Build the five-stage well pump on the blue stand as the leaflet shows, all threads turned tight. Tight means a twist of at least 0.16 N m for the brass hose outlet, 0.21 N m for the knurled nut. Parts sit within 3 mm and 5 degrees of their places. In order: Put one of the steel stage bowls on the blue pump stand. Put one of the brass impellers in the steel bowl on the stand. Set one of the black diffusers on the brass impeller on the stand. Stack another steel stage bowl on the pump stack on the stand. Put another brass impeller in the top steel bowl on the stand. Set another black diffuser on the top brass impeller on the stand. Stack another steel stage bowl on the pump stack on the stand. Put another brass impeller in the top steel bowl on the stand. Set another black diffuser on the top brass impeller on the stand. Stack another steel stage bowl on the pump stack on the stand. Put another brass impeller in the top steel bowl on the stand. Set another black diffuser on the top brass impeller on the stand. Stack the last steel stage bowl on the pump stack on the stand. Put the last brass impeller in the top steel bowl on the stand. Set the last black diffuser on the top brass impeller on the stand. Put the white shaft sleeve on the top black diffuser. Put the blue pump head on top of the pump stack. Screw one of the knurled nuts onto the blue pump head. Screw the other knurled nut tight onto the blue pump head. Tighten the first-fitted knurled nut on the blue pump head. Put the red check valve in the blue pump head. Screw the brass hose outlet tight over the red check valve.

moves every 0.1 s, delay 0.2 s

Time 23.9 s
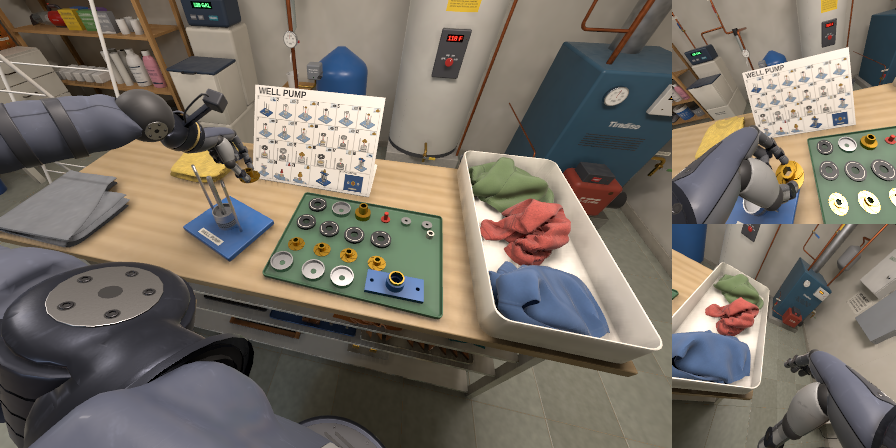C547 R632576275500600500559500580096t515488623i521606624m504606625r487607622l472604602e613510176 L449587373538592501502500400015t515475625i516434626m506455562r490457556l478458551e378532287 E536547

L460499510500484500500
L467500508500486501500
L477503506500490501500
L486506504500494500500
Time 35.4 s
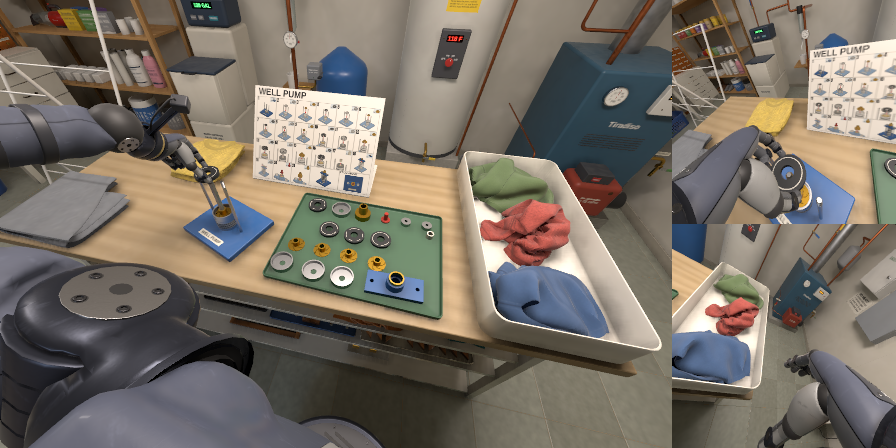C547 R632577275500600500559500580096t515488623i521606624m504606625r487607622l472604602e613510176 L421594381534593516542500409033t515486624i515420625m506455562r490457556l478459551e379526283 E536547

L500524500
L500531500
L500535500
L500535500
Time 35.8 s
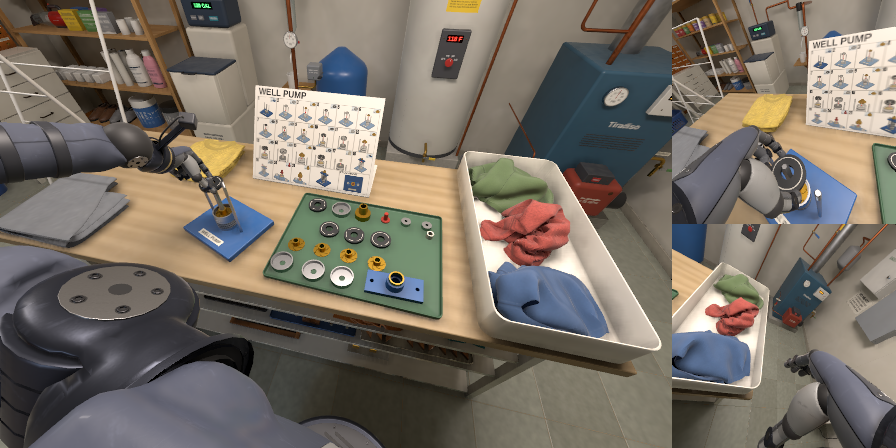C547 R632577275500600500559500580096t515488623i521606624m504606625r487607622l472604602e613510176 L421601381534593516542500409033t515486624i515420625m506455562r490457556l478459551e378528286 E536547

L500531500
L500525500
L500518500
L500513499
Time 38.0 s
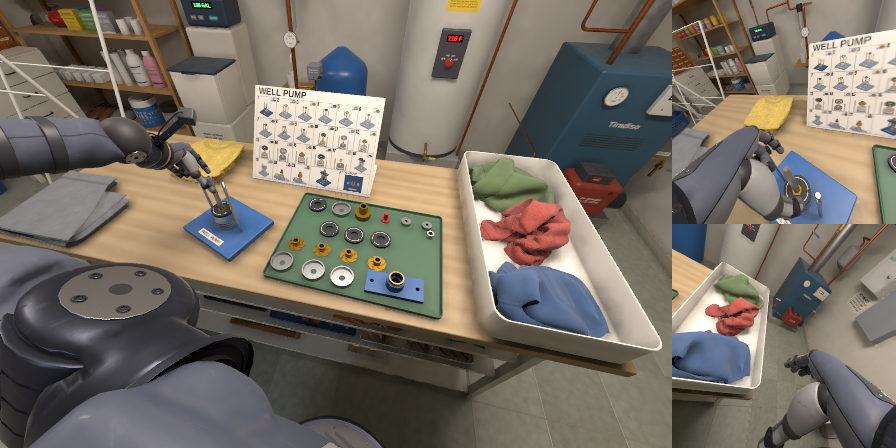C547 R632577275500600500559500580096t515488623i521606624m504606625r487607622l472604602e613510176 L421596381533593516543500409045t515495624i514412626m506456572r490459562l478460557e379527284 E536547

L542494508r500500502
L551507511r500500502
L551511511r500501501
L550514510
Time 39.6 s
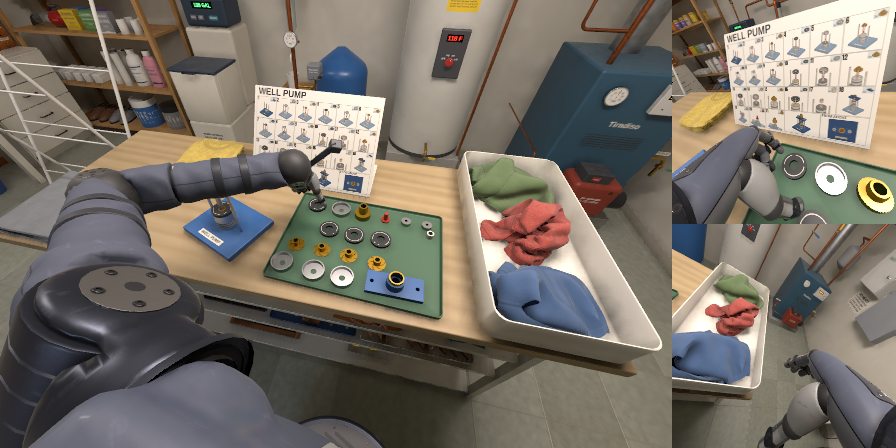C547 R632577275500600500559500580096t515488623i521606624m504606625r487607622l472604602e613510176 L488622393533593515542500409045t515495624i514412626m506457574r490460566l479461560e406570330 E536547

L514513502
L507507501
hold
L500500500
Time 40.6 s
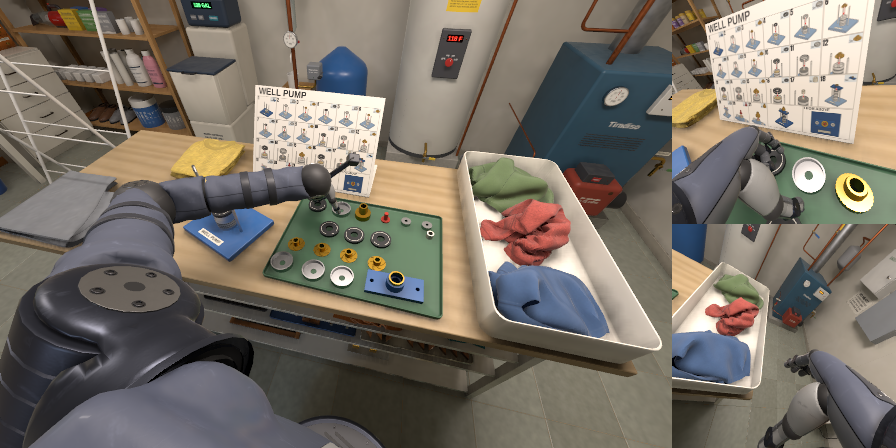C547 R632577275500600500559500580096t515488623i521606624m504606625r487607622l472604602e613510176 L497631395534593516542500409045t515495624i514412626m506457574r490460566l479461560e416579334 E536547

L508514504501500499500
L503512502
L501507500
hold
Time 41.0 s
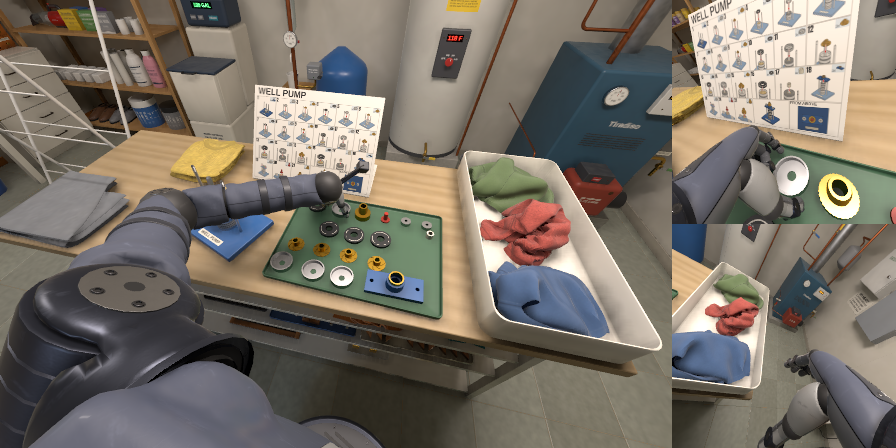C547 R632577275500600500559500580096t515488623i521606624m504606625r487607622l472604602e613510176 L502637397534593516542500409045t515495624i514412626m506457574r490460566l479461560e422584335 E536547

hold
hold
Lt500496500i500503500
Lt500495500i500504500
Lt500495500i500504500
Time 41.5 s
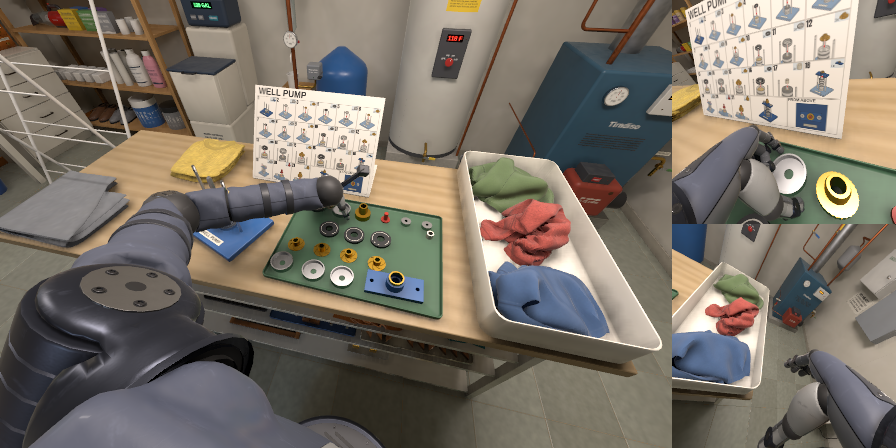C547 R632577275500600500559500580096t515488623i521606624m504606625r487607622l472604602e613510176 L503640398534592516542500409045t515495624i514412626m506457574r490460566l479461560e423585335 E536547

Lt500496500i500504500
Lt500496500i500504500
Li500505500
Lt500501500i500505500
Lt501498500i501503500
Lt501491499i501508499m500500498r500500498l500499498
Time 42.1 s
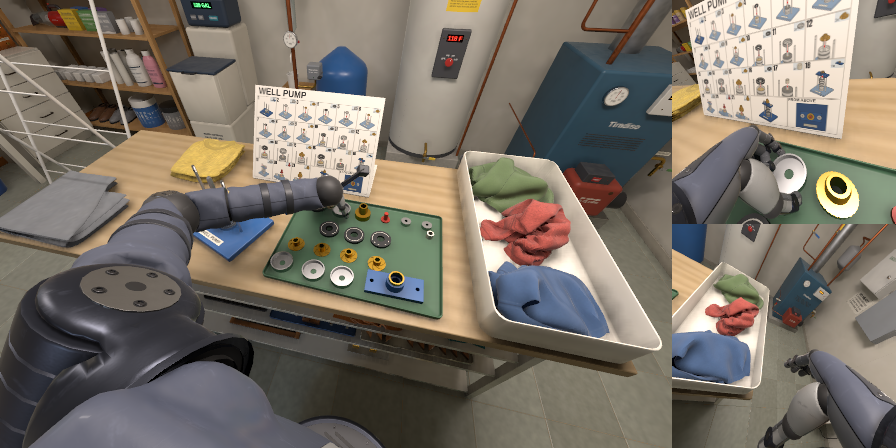C547 R632577275500600500559500580096t515488623i521606624m504606625r487607622l472604602e613510176 L503640398534592516542500409035t515488624i514419626m506457574r490460566l479461560e423585335 E536547

Lt501484499i502512499m500500497r500500497l501500497
L500498500i501513498m500500497r500500497l501500497
L500488500t501484498i501515498m500500497r500500497l501500497
L499475500m500500497r500500497
L494465499500500501500m500500497r500500497l500500498
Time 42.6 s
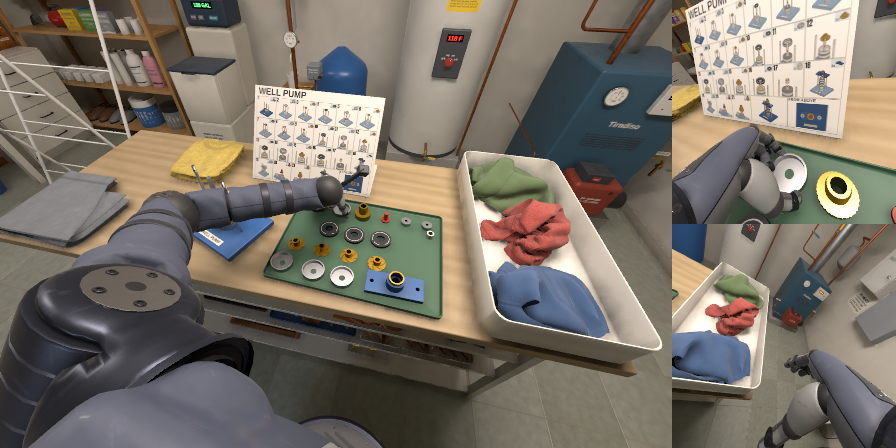C547 R632577275500600500559500580096t515488623i521606624m504606625r487607622l472604602e613510176 L503640398534593516542500409033t515487624i515420625m506456571r490460563l479461557e423585335 E536547

L488460497m500500497r500500497l500500498e487479502
L478459495e478474498
L469460493m500500497r500499498l500499498
L461463492
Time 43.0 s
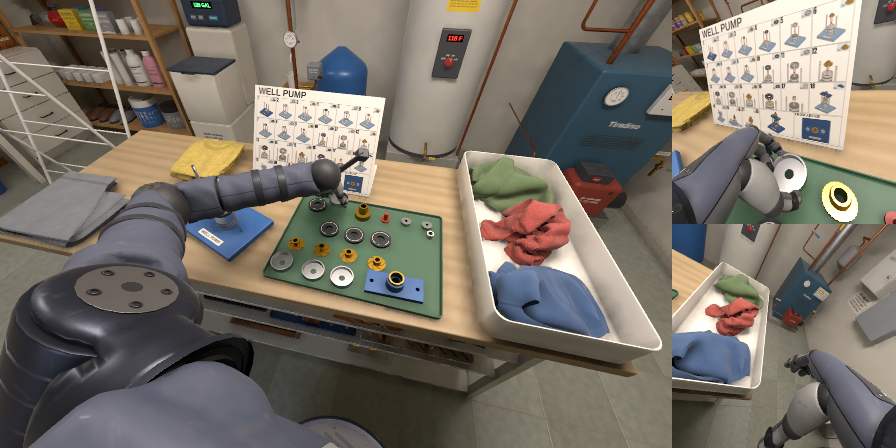C547 R632577275500600500559500580096t515488623i521606624m504606625r487607622l472604602e613510176 L500626397534593516542500409033t515487624i515420625m506456568r490460559l479461554e419580336 E536547

L458464492m500500497r499499498
L458465491499500500500
L458465491m500499498r500499499l500499499
L457467491
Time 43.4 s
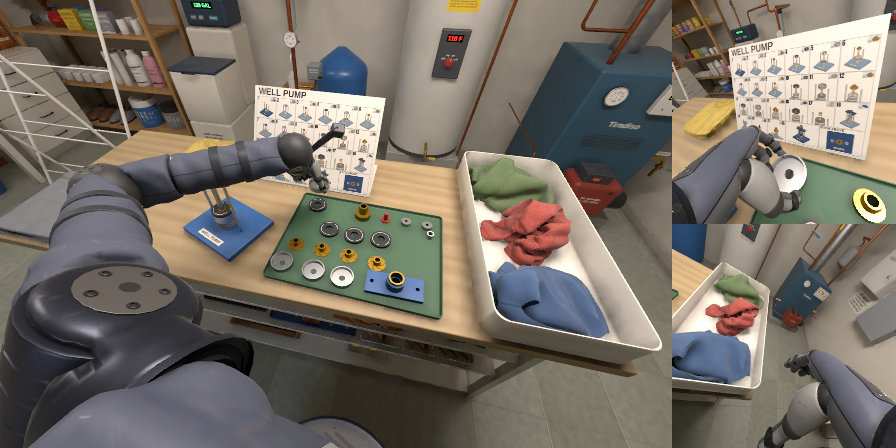C547 R632577275500600500559500580096t515488623i521606624m504606625r487607622l472604602e613510176 L485610394534593516542501409033t515487624i515420625m506456564r490459557l479460552e405567330 E536547

L455469490
L453472490r499498499l500499499
L451476490e475460457
L449482489
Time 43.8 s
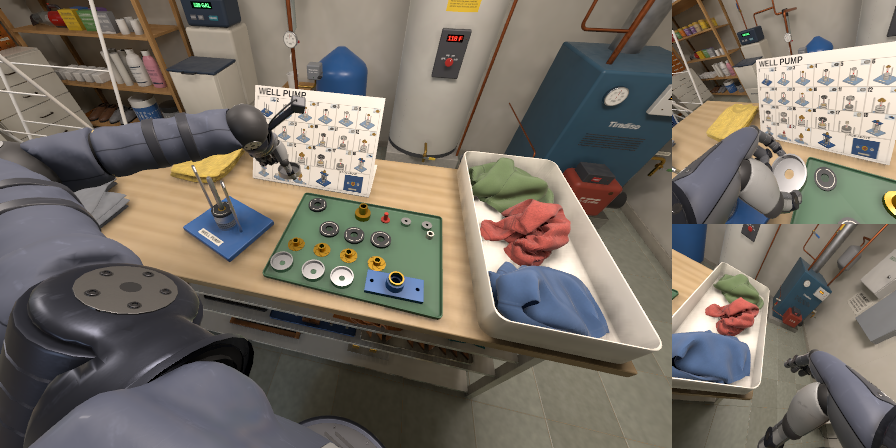C547 R632577275500600500559500580096t515488623i521606624m504606625r487607622l472604602e613510176 L466596390534593516543500409034t515487624i515420625m506455563r490459556l478459551e391550318 E536547

L448487489
L447493489
L448496489
L454498490
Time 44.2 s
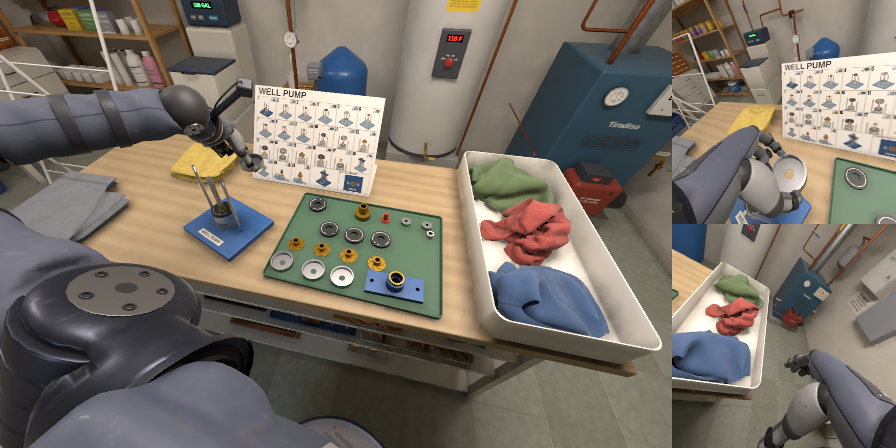C547 R632577275500600500559500580096t515488623i521606624m504606625r487607622l472604602e613510176 L445588386534593516542500409034t515487624i515420625m506455563r490457556l478458551e382533299 E536547

L462499492
L473503495
L484506496
L493505498
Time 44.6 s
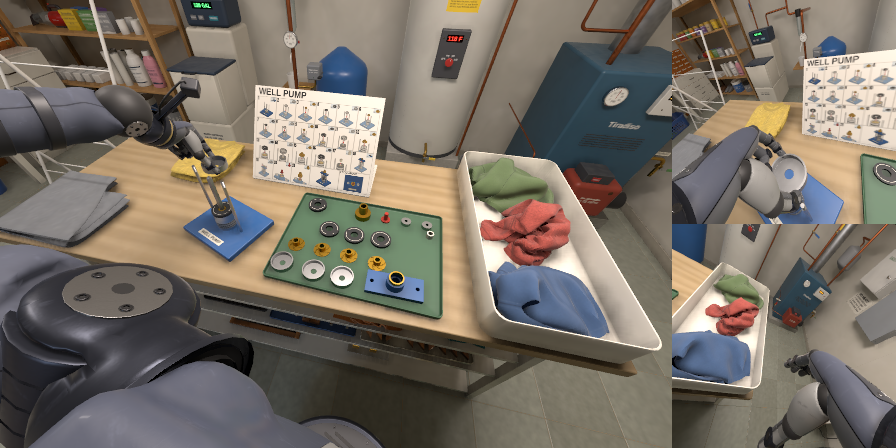C547 R632577275500600500559500580096t515488623i521606624m504606625r487607622l472604602e613510176 L425587382534593516542500409034t515487624i515420625m506455563r490457556l478458551e379525284 E536547

hold
L499500500
hold
L500501500
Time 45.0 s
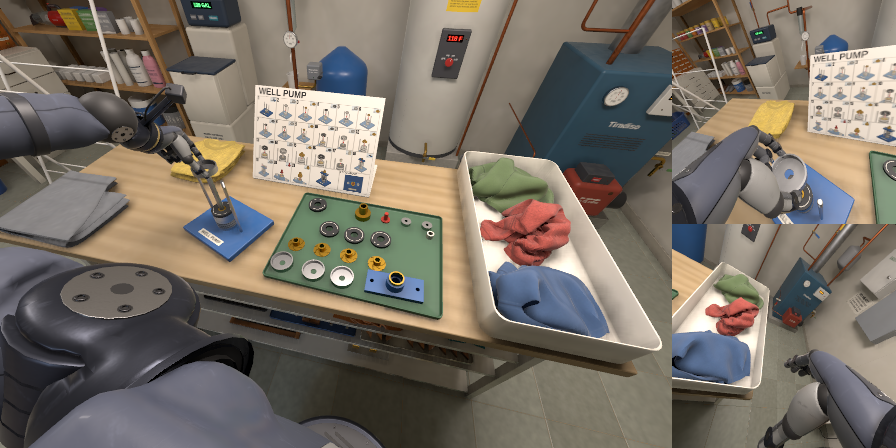C547 R632577275500600500559500580096t515488623i521606624m504606625r487607622l472604602e613510176 L420589381534593516542500409034t515487624i515420625m506455563r490457556l478458551e379524281 E536547

L500506500
L500512500
L500515500
L500515500
L500516500
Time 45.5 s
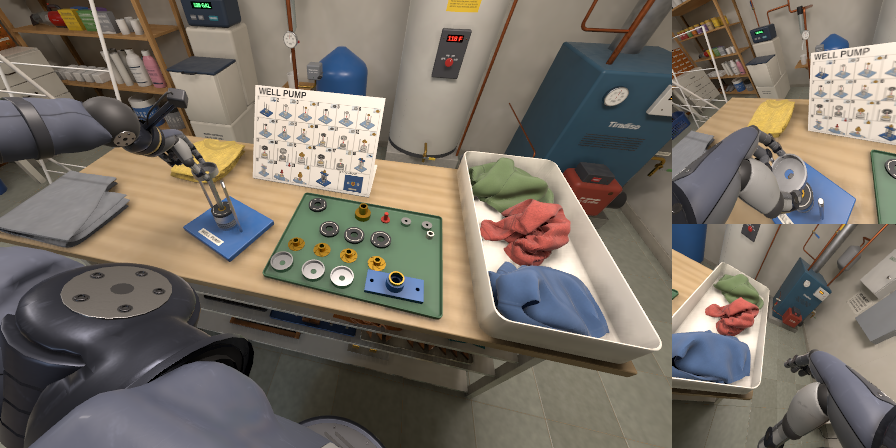C547 R632577275500600500559500580096t515488623i521606624m504606625r487607622l472604602e613510176 L420592381533593516543500409034t515487624i515420625m506455563r490457556l478458551e379524282 E536547

L500519500
L500526500t500485498
L500533500
L500536500
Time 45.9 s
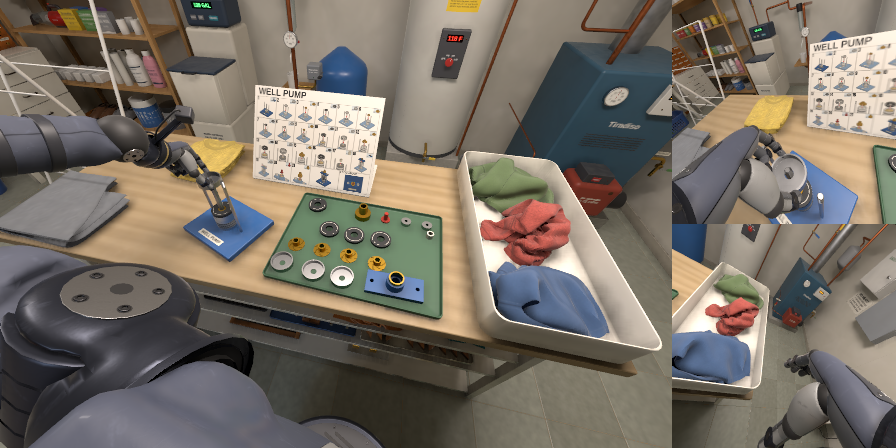C547 R632577275500600500559500580096t515488623i521606624m504606625r487607622l472604602e613510176 L420599381534593516542500409034t515487624i515420625m506455563r490457556l478458551e379527284 E536547

L500534499
L500527499
L500519500501500500500
L500512499
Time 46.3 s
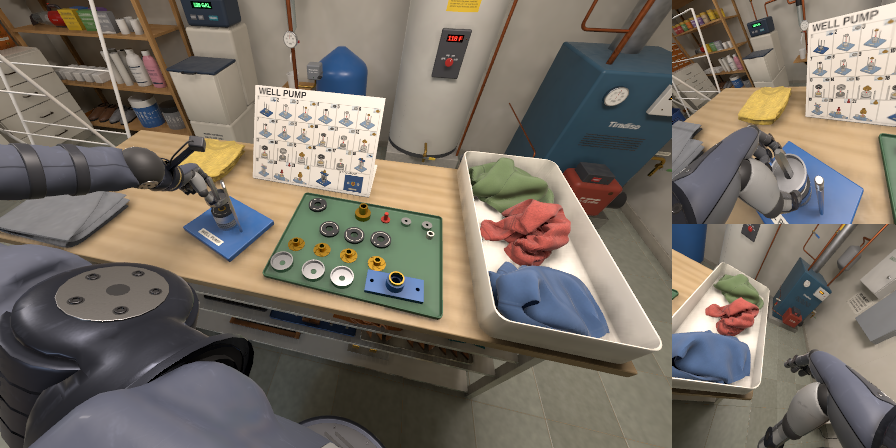C547 R632577275500600500559500580096t515488623i521606624m504606625r487607622l472604602e613510176 L420614381534593515542500409034t514487624i515420625m506455563r490457556l478458551e378533289 E536547

L500507499
L500504499
L500501500
hold
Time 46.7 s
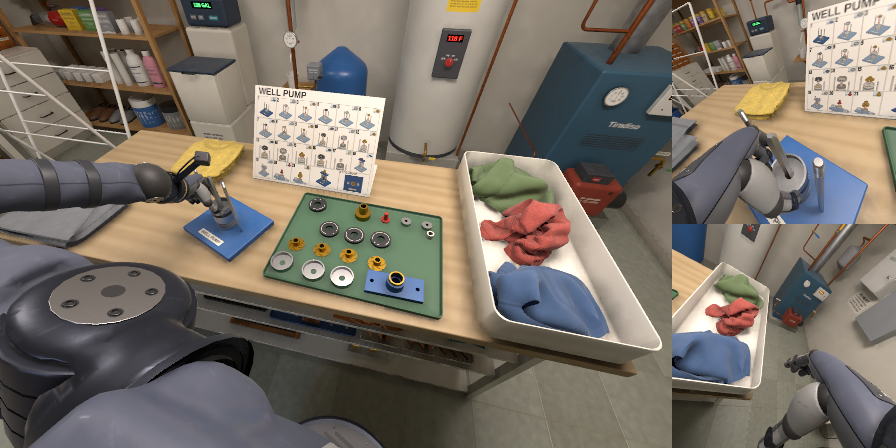C547 R632577275500600500559500580096t515488623i521606624m504606625r487607622l472604602e613510176 L420620381534593516542500409034t514487624i515420625m506455563r490457556l478458551e378536291 E536547

hold
Lt500492499i501508499
L500500500t500499500i500500501
L500499500t500501500i500499500
L500496500t500503500i500498500
L500487500t500504500i500497500
L500475500t500507500i500493500m500501503r500501502l500501501
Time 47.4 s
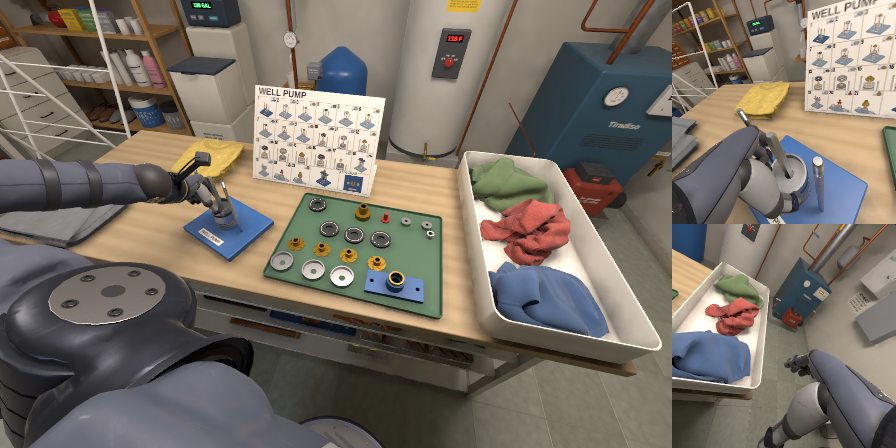C547 R632577275500600500559500580096t515488623i521606624m504606625r487607622l472604602e613510176 L420620381534593516542500409036t514488624i515418626m506455563r490457556l478458551e378536291 E536547

L500464500t500505500i500495500m500501506r501504503l501503503e500485487
L500456500m500500507r500501505l500501504e501483485
L500450499m500500506r500501504l501501503e502480483
L502448499m500500505r500499505l501501506e503480484
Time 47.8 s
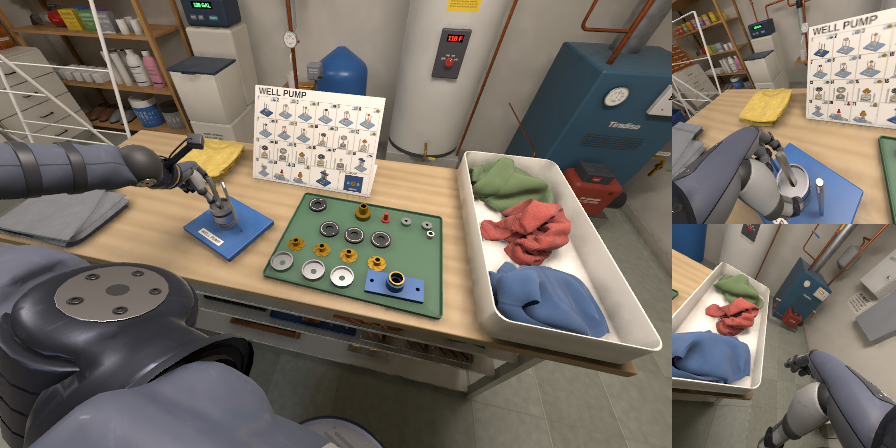C547 R632577275500600500559500580096t515488623i521606624m504606625r487607622l472604602e613510176 L420608381534593516543501409045t514494624i515412626m506457567r490460558l478460553e378531288 E536547

L510455498500504500500m500500504e503486489
L522466496500509500500r500500503
L534484493500514500500r500500502
L542500491499518499500
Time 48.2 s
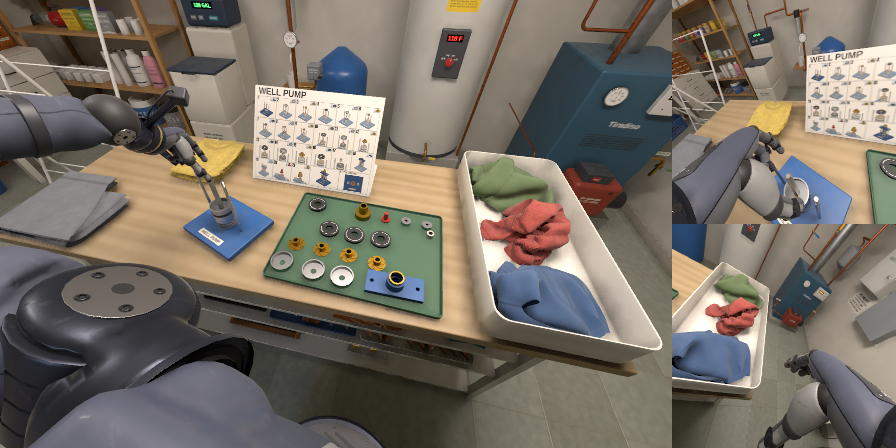C547 R632576275500600500559500580096t515488623i521606624m504606625r487607622l472604602e613510176 L423588380534593515539501408046t514495624i515412626m506456573r490459564l479461559e379524282 E536547

L545508491499519499500r500501501
L546510491500519500500
L547512490501519500500
L547516490500519499500
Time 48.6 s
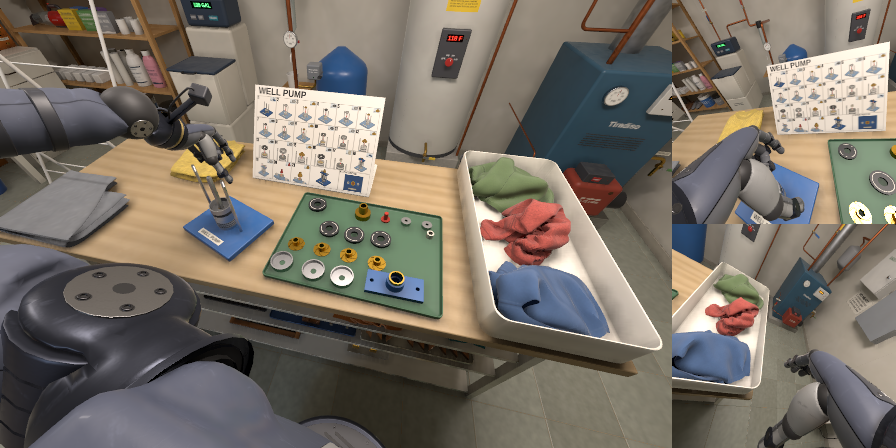C547 R632576275500600500559500580096t515488623i521606624m504606625r487607622l472604602e613510176 L441587376537593505514500401046t514495624i515412626m506456574r490460566l479461559e379525285 E536547

L546522490500519499500
L545527491500518500500
L544531491500517500500
L543533491500517500500
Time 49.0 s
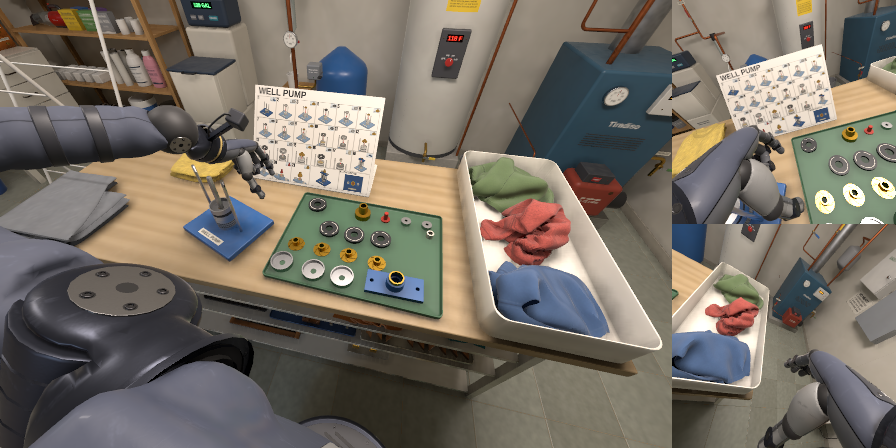C547 R632576275500600500559500580096t515488623i521606624m504606625r487607622l472604602e613510176 L461595371537593495486500401046t514495624i515412626m506456574r490460566l479461559e381530295 E536547

L542535491500517499500
L540536491500516499500
L540535491500516500500
L538534491500515500500
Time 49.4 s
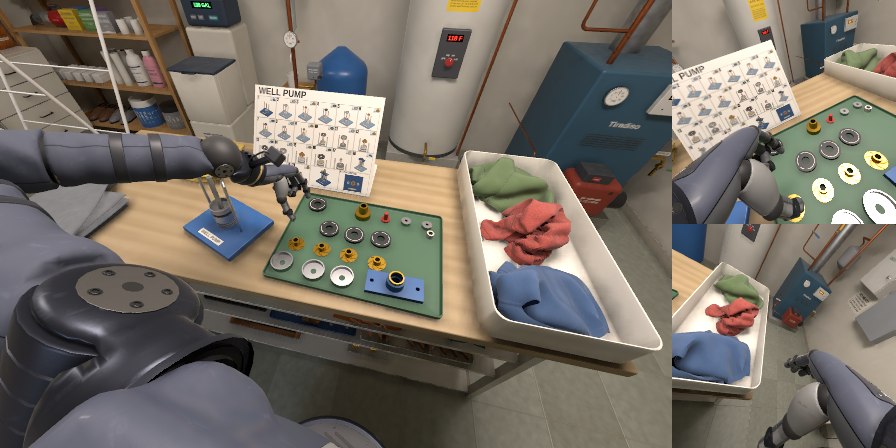C547 R632576275500600500559500580096t515488623i521606624m504606625r487607622l472604602e613510176 L479610367535593485461500408046t514495624i515412626m506456574r490460566l479461559e386542310 E536547

L534530492500514500500
L529525493500512500500
L522519495501509500500
L516514497501506500500
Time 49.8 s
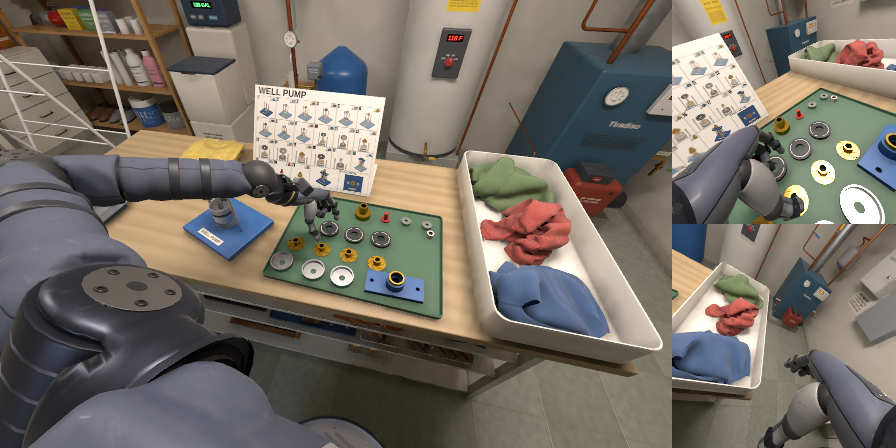C547 R632576275500600500559500580096t515488623i521606624m504606625r487607622l472604602e613510176 L495624363530593478442500419046t514495624i515412626m506456574r490460566l479461559e394556321 E536547

L508507498
L502502499
hold
L500500500
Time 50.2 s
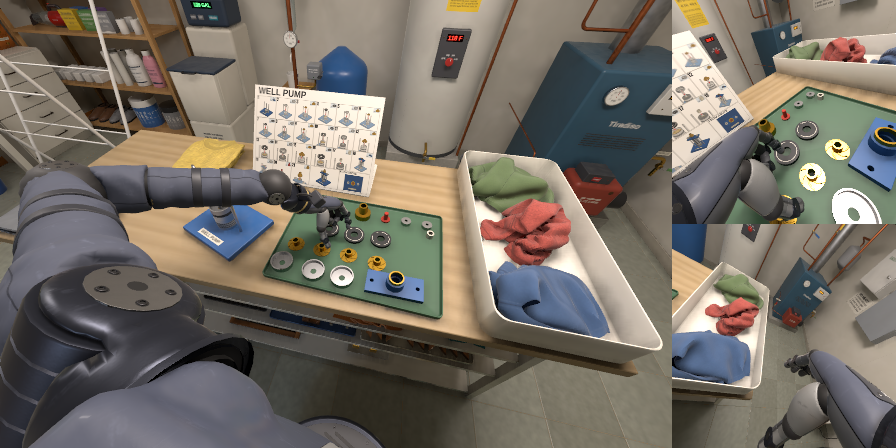C547 R632576275500600500559500580096t515488623i521606624m504606625r487607622l472604602e613510176 L500629361529593476436500423046t514495624i515412626m506456574r490460566l479461559e399563326 E536547

hold
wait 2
L501501499500504500500t500491500i500507500
L503501498500508500500t500488500i500510500
L504502497499510500500t500489500i500510500
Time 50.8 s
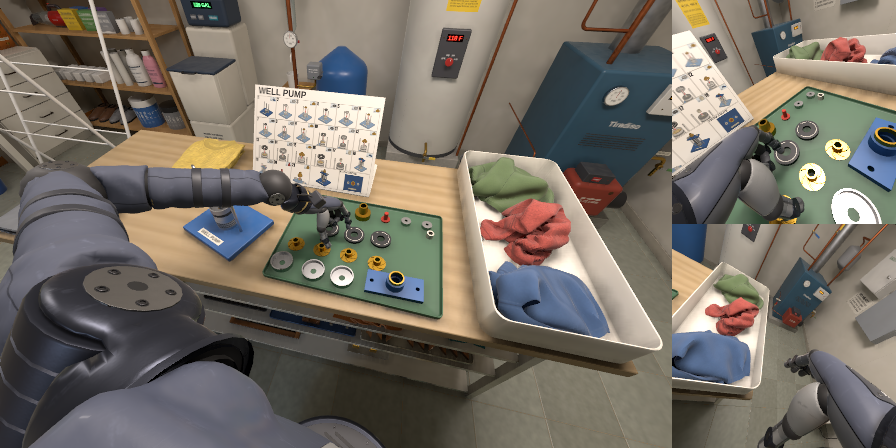C547 R632576275500600500559500580096t515488623i521606624m504606625r487607622l472604602e613510176 L500629362529593476436500423046t514495624i515412626m506456574r490460566l479461559e399563326 E536547

L505502497500510500500t500490500i500512500
L505502497500510499500t500492500i500506500
L504502497500510500500t500498500i500505500e506501505
L504502497500510500500t501498500
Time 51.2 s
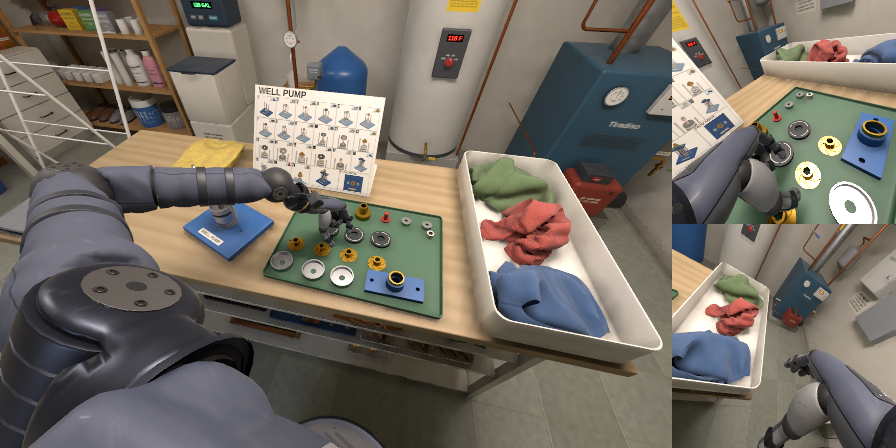C547 R632576275500600500559500580096t515488623i521606624m504606625r487607622l472604602e613510176 L502630360525593473426500432026t514482624i515425626m506456574r490460566l479461559e400565327 E536547

L505502497500510500500i501506499
L505503496500510500500t501493499i501509498m500500498r500499498l500499498
L505502497500510500500t500499500i500499500m500500501r500500501l500500501
L505502497500511500500m500500501r500500501l500500501
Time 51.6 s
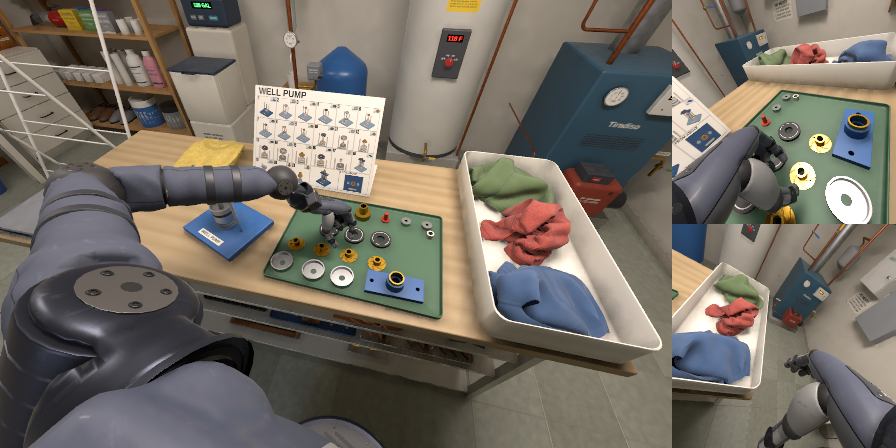C547 R632577275500600500559500580096t515488623i521606624m504606625r487607622l472604602e613510176 L503631359522593470418500443020t515478624i515429626m507456574r490460566l479461559e403567329 E536547

L504502497500511500500i499496501
L504502496499510500500
L504503497499510500500
L505503497500509500500
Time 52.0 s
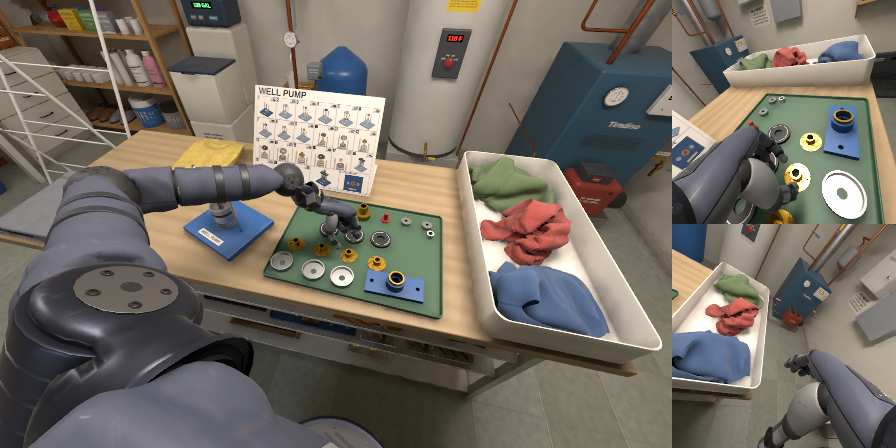C547 R632577275500600500559500580096t515488623i521606624m504606625r487607622l472604602e613510176 L505632357516593466409500458018t515476624i515430626m507456574r490460566l479461560e406570331 E536547

L504504497500508500500
L503507498500506500500
L501511499
L500513500500501500500
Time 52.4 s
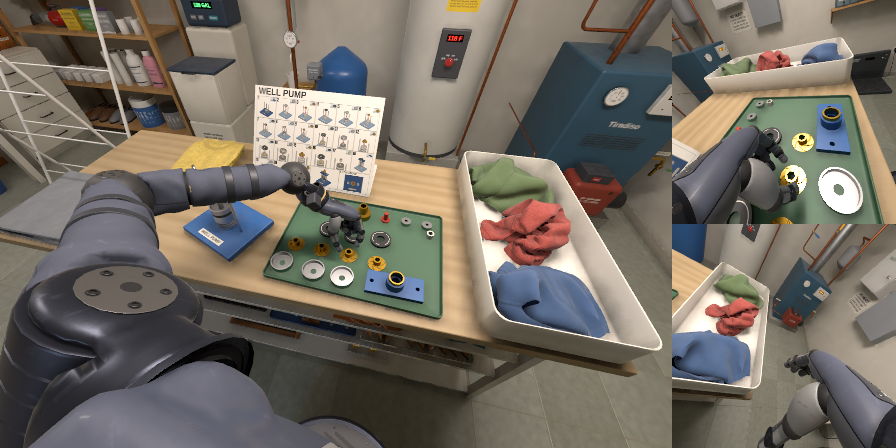C547 R632577275500600500559500580096t515488623i521606624m504606625r487607622l472604602e613510176 L507633356512593464405500469018t515477624i515430626m507456574r490460566l479461560e410573332 E536547

L500512500
L500507499
hold
L500500500
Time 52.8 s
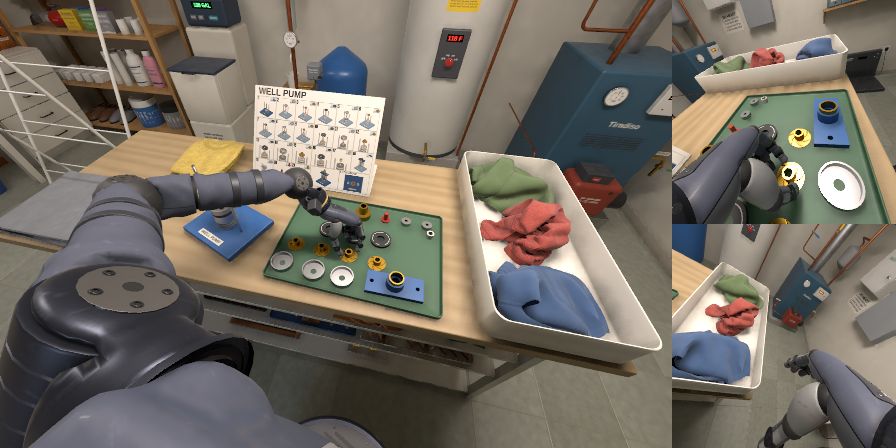C547 R632577275500600500559500580096t515488623i521606624m504606625r487607622l472604602e613510176 L507638356510592463403500474018t515477624i515430626m507456574r490460566l479461560e411575333 E536547

hold
Lt500495500i500505500
Lt500494500i500506500
Li500507500
Lt500495500i501507500
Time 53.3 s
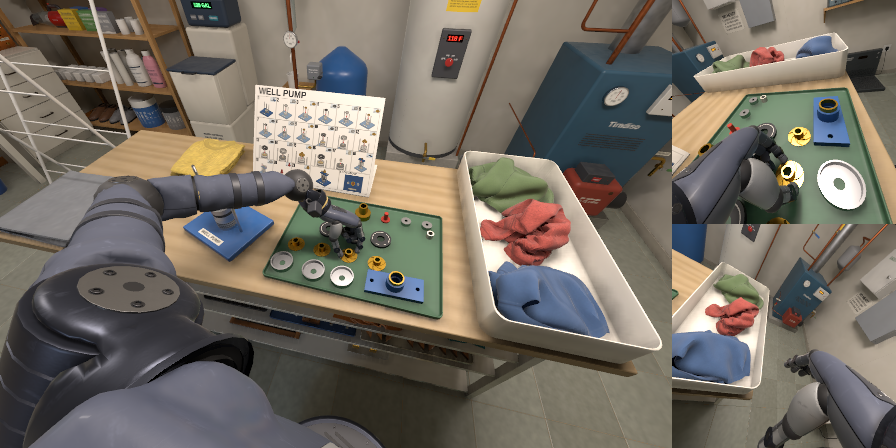C547 R632577275500600500559500580096t515488623i521606624m504606625r487607622l472604602e613510176 L507639356510593463404500474017t515476624i515431626m507456574r490460566l479461560e411575333 E536547

Lt500496500i501507500
Lt500500499i500503499
Lt501496499i501506498m500500499r500500499l500500499
Lt501490497i502510496m500500497r500500497l501500497
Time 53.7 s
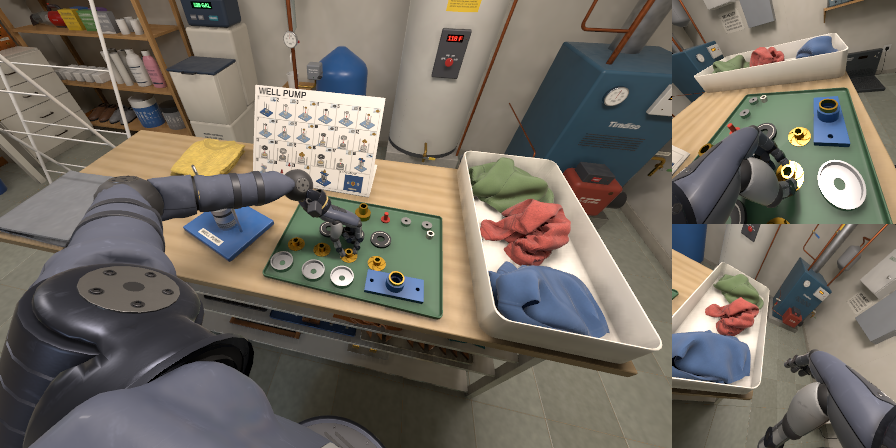C547 R632577275500600500559500580096t515488623i521606624m504606625r487607622l472604602e613510176 L507639356510593463404500474008t515471625i515439627m507456574r490460566l479461560e411575333 E536547

L500498500t501487496i502511496
L500488500m500500497r500500497l501499497
L499475500t501488497m500500497r500500497l501500497
L494465501501497500500m500500497r500500497l500500498
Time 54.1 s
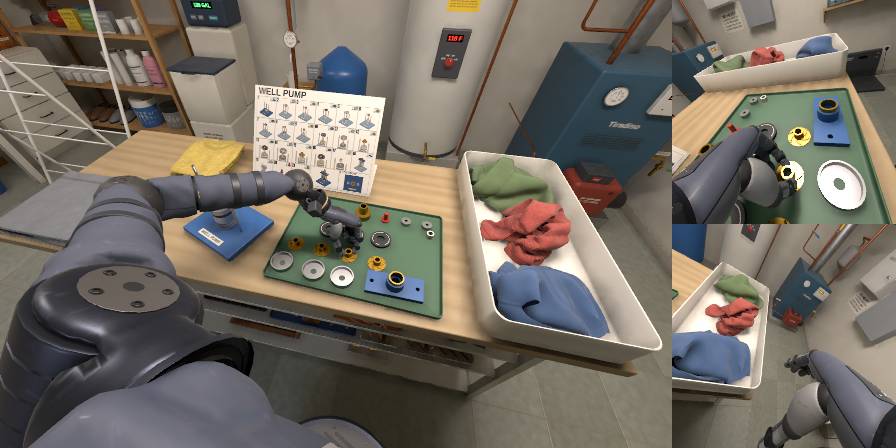C547 R632577275500600500559500580096t515488623i521606624m504606625r487607622l472604602e613510176 L507639356510593463404500474007t515470624i516440625m507456572r490460564l479461557e411575333 E536547

L489460503500493500500m500500497r500500497l500500498
L479461506500488500500
L471466507500484500500m500500497r500499497l500499498
L467470508500482500500
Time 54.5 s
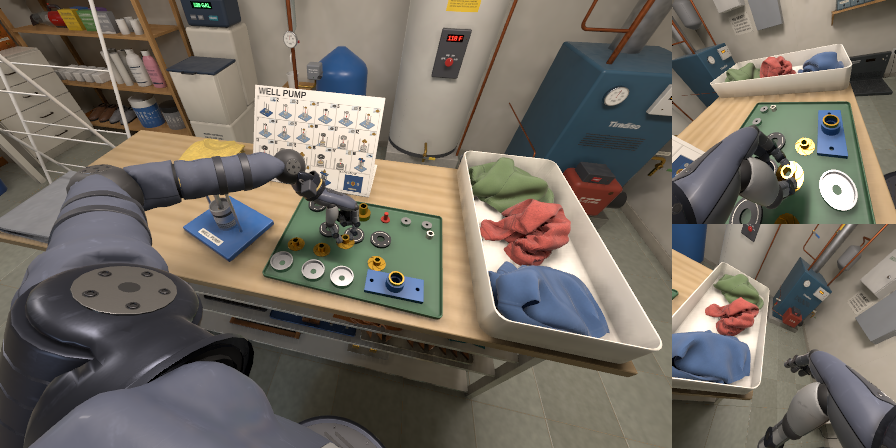C547 R632577275500600500559500580096t515488623i521606624m504606625r487607622l472604602e613510176 L504623357512593465406500467007t515470624i516440625m507456568r490460560l479461554e407569331 E536547

L466474509499482500500m500500497l500499498
L466475509499481500500m500500497r499499498
L466475509500481500500
L466474508500481500500
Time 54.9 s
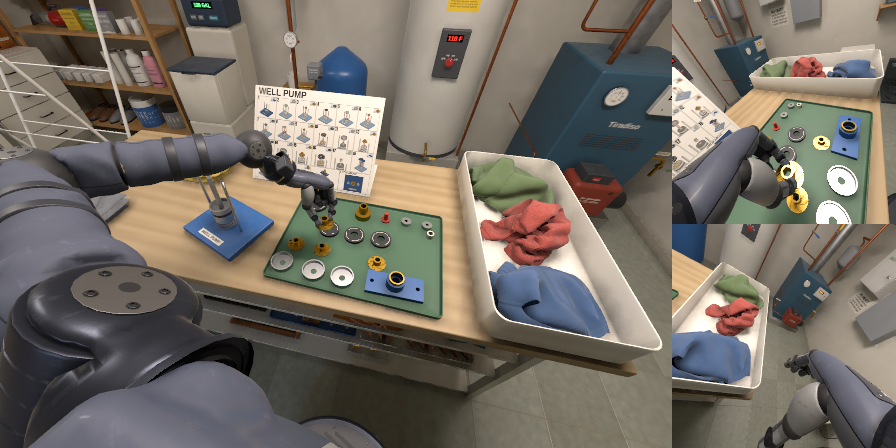C547 R632577275500600500559500580096t515488623i521606624m504606625r487607622l472604602e613510176 L490611361521593469418500443007t515470624i516440625m507456565r490459557l479459552e395556322 E536547

L466475508500481500500m500499499r500498499l500499499
L466476509500481500500e486476471
L466478509500482500500e488481472
L467480509500482500500e490481473
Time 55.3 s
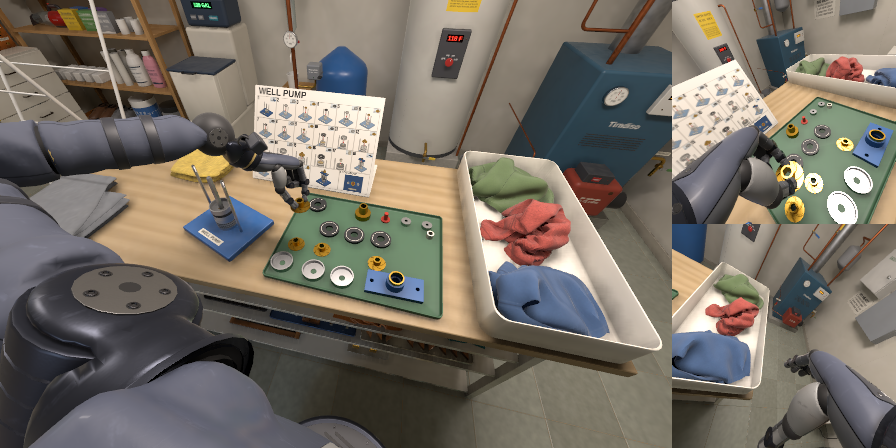C547 R632577275500600500559500580096t515488623i521606624m504606625r487607622l472604602e613510176 L476600365529593477438500422007t515470624i516440625m507455563r490457556l478459551e386542310 E536547

L467483508500481500500e493479474
L467485508499481500500e495479475
L466486508500481501500
L466489509500481501500
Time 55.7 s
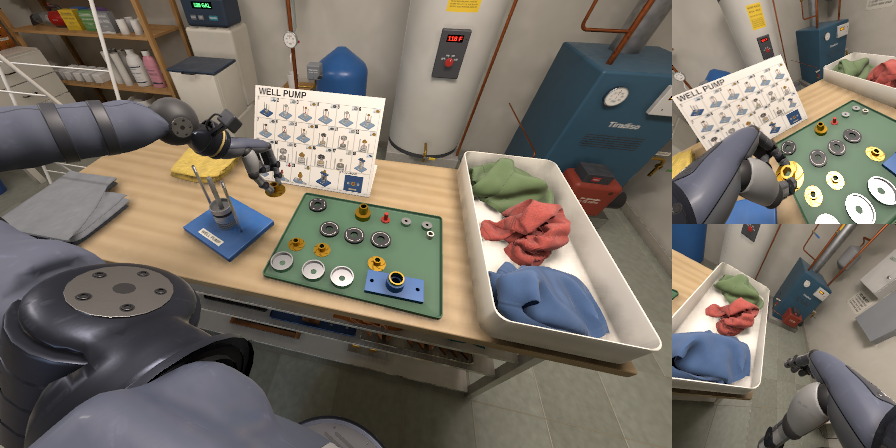C547 R632577275500600500559500580096t515488623i521606624m504606625r487607622l472604602e613510176 L464593368534593485458500409007t515470624i516440625m507455562r490457555l478458550e381534298 E536547

L467491508500481500500
L467494508500481500500
L467496508500482500500
L467497509500482500500
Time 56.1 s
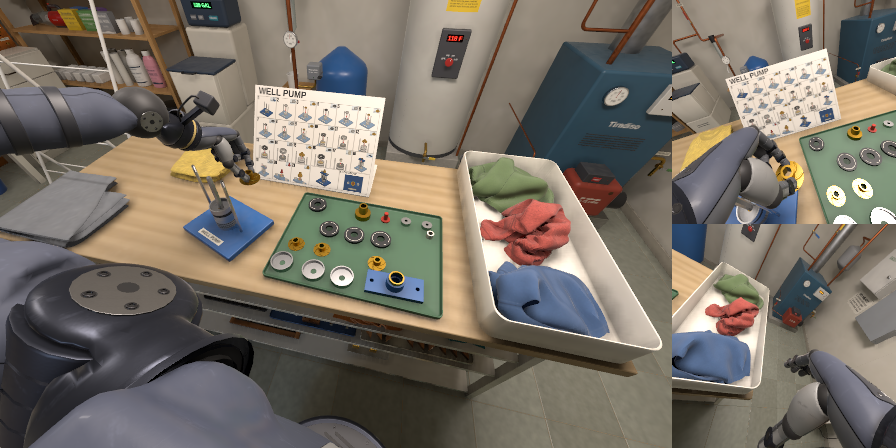C547 R632577275500600500559500580096t515488623i521606624m504606625r487607622l472604602e613510176 L447587373537593496489500401007t515470624i516440625m507455562r490457555l478458550e380525289 E536547

L467499508500481501500
L468499508500481501500
L469499508500482500500
L472499507500484500500t502488497
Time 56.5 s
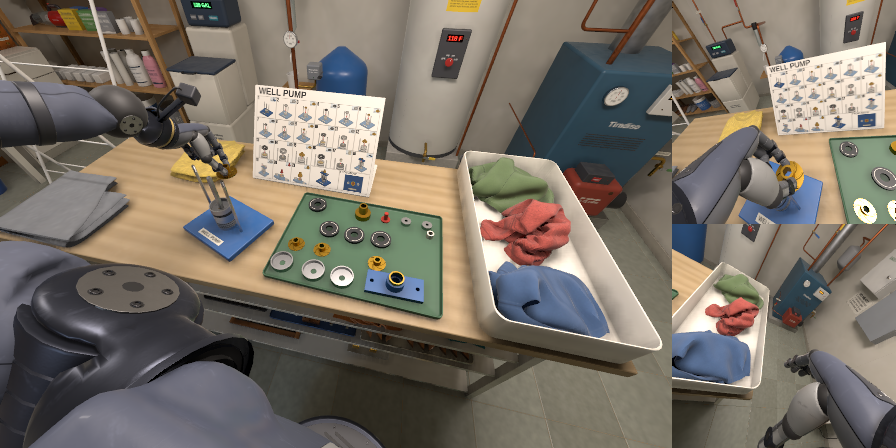C547 R632577275500600500559500580096t515488623i521606624m504606625r487607622l472604602e613510176 L433587377537593506517500401007t515470624i516440625m507455562r490457555l478458550e382518283 E536547

L477500506500486500500
L484503504500490500500
L490506503500494501500
L495505501
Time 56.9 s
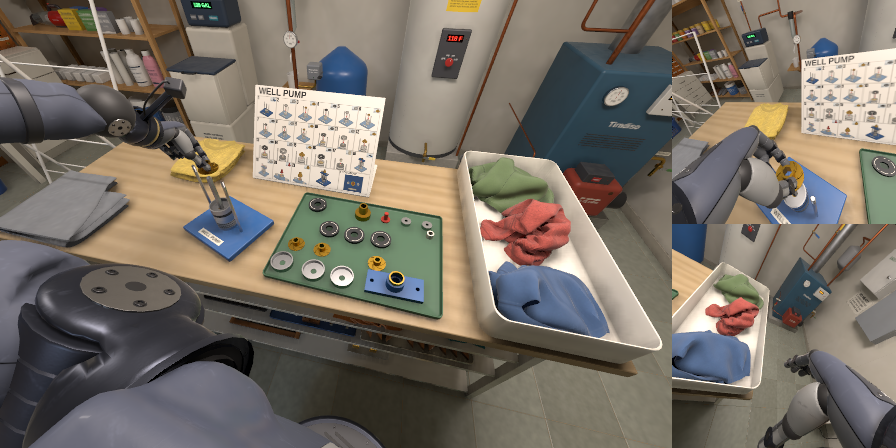C547 R632576275500600500559500580096t515488623i521606624m504606625r487607622l472604602e613510176 L422587381535593514539500408007t516470624i516440625m507455562r490457555l478458550e383516282 E536547

L498502500500499500500
hold
hold
L501506500500502500500
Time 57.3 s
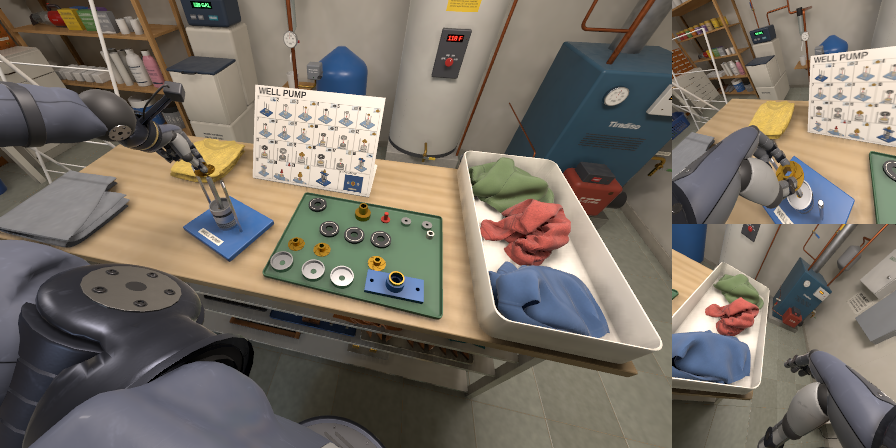C547 R632577275500600500559500580096t515488623i521606624m504606625r487607622l472604602e613510176 L420588381534593516542500409007t516469624i516440625m507455562r490457555l478458550e383516282 E536547

L500513501500503500500
L500516501500502500500
L500515500
L500516499
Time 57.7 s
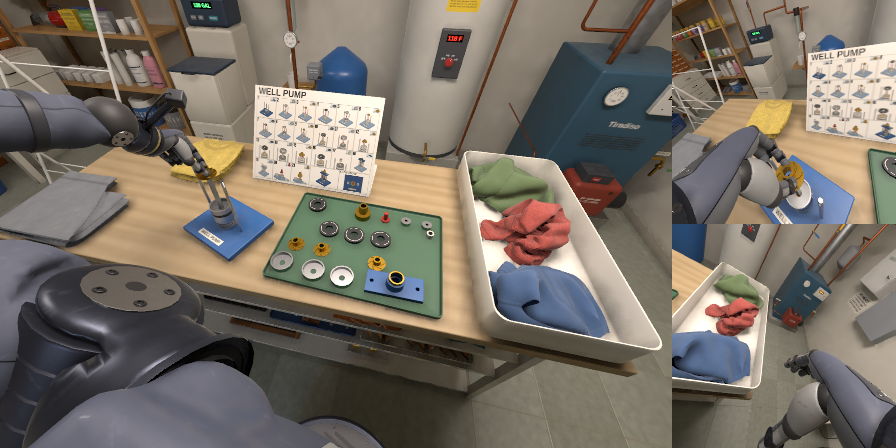C547 R632577275500600500559500580096t515488623i521606624m504606625r487607622l472604602e613510176 L420592381534593515540500408007t516469624i516440625m507455562r490457555l478458550e382517283 E536547

L500518500
L500526500
L500533500
L500535500
